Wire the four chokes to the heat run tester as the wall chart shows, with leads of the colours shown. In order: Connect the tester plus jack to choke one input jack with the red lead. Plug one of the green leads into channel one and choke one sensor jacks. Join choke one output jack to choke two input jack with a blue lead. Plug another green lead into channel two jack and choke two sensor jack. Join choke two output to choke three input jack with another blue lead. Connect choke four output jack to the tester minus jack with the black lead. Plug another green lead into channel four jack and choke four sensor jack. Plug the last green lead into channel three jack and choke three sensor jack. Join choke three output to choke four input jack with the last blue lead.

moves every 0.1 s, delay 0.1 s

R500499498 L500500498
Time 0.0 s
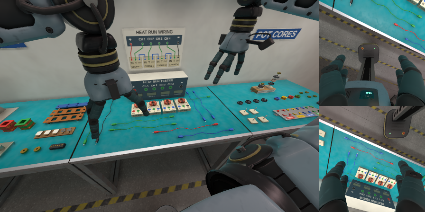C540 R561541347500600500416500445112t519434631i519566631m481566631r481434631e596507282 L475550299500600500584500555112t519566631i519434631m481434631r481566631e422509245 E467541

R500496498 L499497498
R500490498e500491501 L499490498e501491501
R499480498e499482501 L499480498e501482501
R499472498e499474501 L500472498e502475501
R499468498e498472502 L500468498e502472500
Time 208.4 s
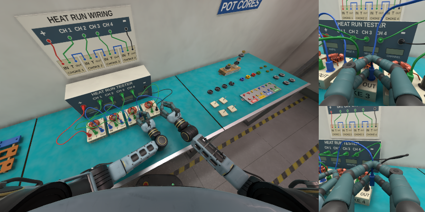C552 R506624349441496580581496559000t519497630i519506632m481511630r481490630e583614245 L470639342441497581581495559000t519504630i519496632m481489631r481510631e445616254 E500553

hold
L499504499t500465470i500549441
R499499501 L500500498t500471477i500544455m500544462r500456461
L501500497t500490492i500521483m500523486r500477486
R499498500 L501500497t500510500i500493498m500499499r500502499
Lt500513501i500485499m500493500r500508500
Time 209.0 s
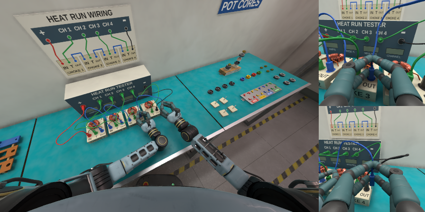C552 R507624349441496580581496559000t519497630i519506632m481511630r481490630e584614243 L471639341441498581581495559000t518507629i519495630m481488631r481512631e445616252 E500553

R499497499500499500500 L501500497t500514502i500484500m500493500r500508500
R498491499499492499500 L502498496t500507501i500489501m500493500r500507500
R501485499497484498500 L503498495t500502501i500496501m500498501r500502501
R523486498492481498500 L505497492
R549492496487484499500 L507497490t500499500i500501500m500501500r500499500
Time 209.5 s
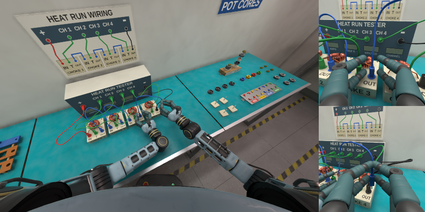C552 R507620348430499572572497570000t519497630i519506632m481511630r481490630e595607252 L472639339441498581581495559022t518519631i519481631m481481631r481519631e445616252 E500553

R570495490485490503500 L509496487
R576494482486496508500 L509494484t500501500i500499500m500499500r500501500
R567488468489500515500 L510490479500501499500t500502500
R551482456492502521500 L508486472500502499500
R525480452498507522500 L497483464500505499500m500499500r500501500
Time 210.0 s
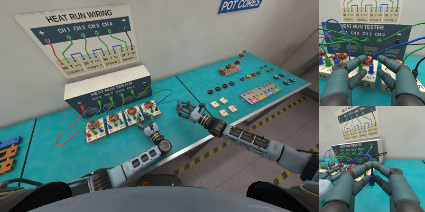C552 R531618341425503566566516574000t519497630i519506632m481511630r481490630e617584255 L475636333442499581581495558023t518520631i519481631m481481631r481519631e445617249 E500553

R503481457502512519500 L485481459501507499500e461502473
R487489470504518512500 L475484463501507499500e453498475
R478499481503520505500t499535470 L471488471501506500500
R470509492502519498500 L470492480501506501500
R464517499500518494500 L470495485501505502500
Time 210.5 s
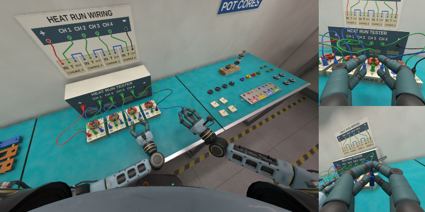C552 R531613328440488579574528560000t519498630i519506632m481511630r481490630e619585243 L469630320450500586586494550024t518520631i519480631m481480631r481520631e431617239 E500553

R455522505500516490500 L471496488501505502500
R447526510501516487500 L472495490501505502500
R438527515502515485500 L475495493501505501500
R431525519503515485500 L477495494501505501500
R425520520505515485500 L481496496501504501500
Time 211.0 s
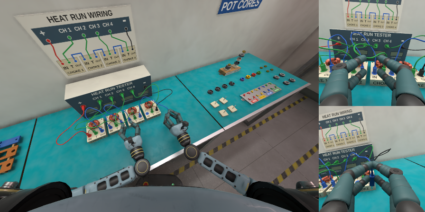C552 R512623333460494591590515541000t519498630i519506632m481511630r481490630e596608236 L458628316457498590590495543024t518520631i519480631m481480631r481520631e416613234 E500553

R424514520507514485500 L484495497501504501500
R432510520506511487500e423512527 L484493499501506500500
R445510522503507491500 L486491501500509499500
R462513522499502495500 L496492507500511498500
R476514521496499498500 L507494512500511498500
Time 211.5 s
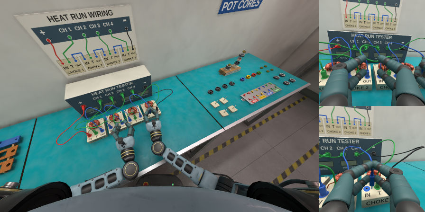C552 R485629342475493596597497525000t518498630i519506632m481511630r481490630e562618244 L452626315465498594594495534024t518520631i519480631m481480631r481520631e406607232 E500553

R488511515 L511496511e495497510
L509497506500504500500
hold
hold
hold
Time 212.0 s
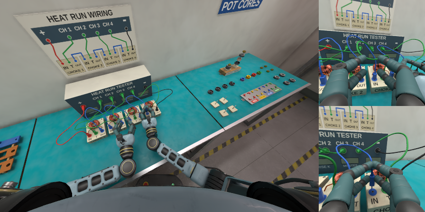C552 R481633346473496596596497526000t518498630i519506632m481511630r481490630e555617249 L454624319473498596596494527024t518520631i519480631m481480631r481520631e403605234 E500553

R501500499 L500500499
hold
R502501499
R504502498
R504504498
R503505499
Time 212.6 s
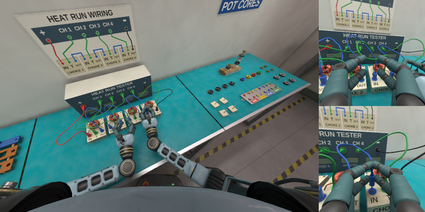C552 R481634346473496596596497527000t518498630i519506632m481511630r481490630e556617249 L454625319473498596596494527024t518520631i519480631m481480631r481520631e402605234 E500553

R502506499
R501507500
R501507499
R501507499
R501507499
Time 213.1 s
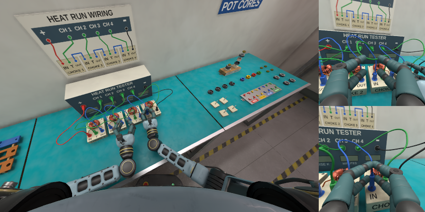C552 R482636346473496596596497527000t518498630i519506632m481511630r481490630e556617250 L454625319473498596596494527024t518520631i519480631m481480631r481520631e403605235 E500553

R501508500
R501508500
R501510500
R501510500500500500500
R501509501
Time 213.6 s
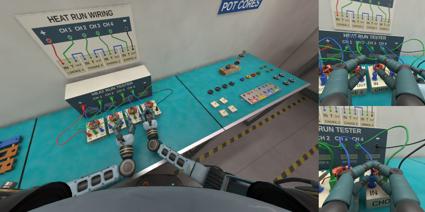C552 R481639347473495596596497527000t518498630i519506632m481511630r481490630e555617252 L454624319473498596596494527024t518520631i519480631m481480631r481520631e402605235 E500553

R501509501
R501509501
hold
hold
R501504500t500533472i500453448m500453454r500546454 Lt500509500i500490500m500491500r500509500
R501500498t500519485i500465471m500465475r500535475 L500500501t500518500i500482500m500482500r500518500
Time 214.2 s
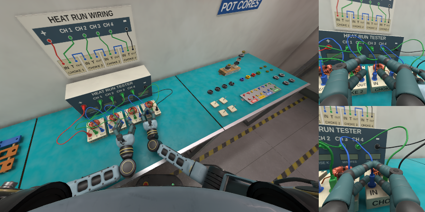C552 R481639347473494596596497526000t518498630i519506632m481511630r481490630e554616253 L454624319473498596596494527028t518522631i519479631m481479631r481522631e402605236 E500553

R501500498t500497498i500494494m500491495r500509495
R501500498499500500500t500485502i500511500m500506501r500493501
Ri500514500m500507501r500492501 Li500495500
R502499496t500490502i500512501m500507501r500492501 L501498498
R503496490m500504500r500496500 L500495495
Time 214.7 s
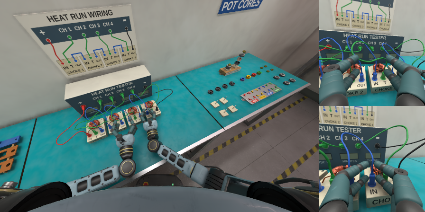C552 R482639346473496596596497527017t519483631i519516631m481517631r481483631e555617250 L454624318473498596596494527059t518538631i519463631m481463631r481537631e402605234 E500553

R505495483i500502500m500501500r500499500 L499493491
R508493476 L498490487
R510491473m500499500 L497489486
R515486471 L497489485
R520481471t500494500i500506500m500506500r500494500e526501474 L497489485
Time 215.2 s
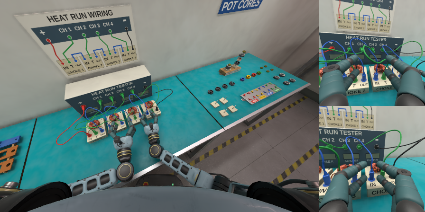C552 R484636338473496596596497527020t519482631i519518631m481518631r481481631e559618244 L453621315473498596596494526060t518538631i519462631m481462631r481538631e400604233 E500553

R524476471t500482500i500518500m500518500r500483500e530499473 L497488485
R525475472t500481500i500519500m500519500r500481500 L497489486
R519481480 L499492490
hold
Rr500497500
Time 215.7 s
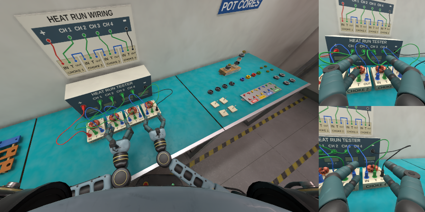C552 R493628328473497596596497527057t519463631i519536631m481536631r481464631e570618234 L452617310474498596596494526060t518538631i519462631m481462631r481538631e397601231 E500553

R501499499
hold
hold
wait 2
R502500499 L501500499
hold
